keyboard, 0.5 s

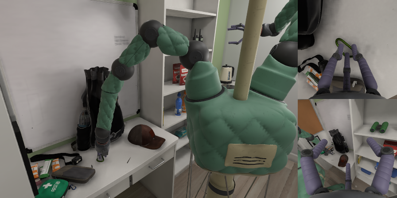R 494 -20 1133, -97 7 23, 18 -40 90, 102. L -285 676 864, -19 90 38, 98 21 -1, 25. Camera 706, 0 34 94, 100 0 0

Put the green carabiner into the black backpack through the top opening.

L> f4 w1
